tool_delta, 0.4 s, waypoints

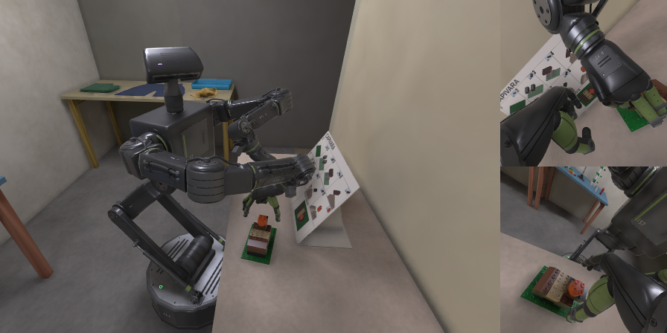R 52 563 606, -2 100 -5, -97 0 26, 93, tips 15 -8 124, 24 101 125, 7 100 126, -10 41 61, -22 40 56. L 71 517 720, 0 100 0, -98 0 22, 26, tips 16 -19 106, 16 -75 108, 6 -44 74, -10 -40 66, -21 -39 59. Base. Camera 680, 1 52 85, 100 -2 0

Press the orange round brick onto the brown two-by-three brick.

R504500430500500500503t500495499i500505500m500506499r500501504l501499502 L500500500500499500501t500500500i500499501m500500500r500500499l500500500 B500500500
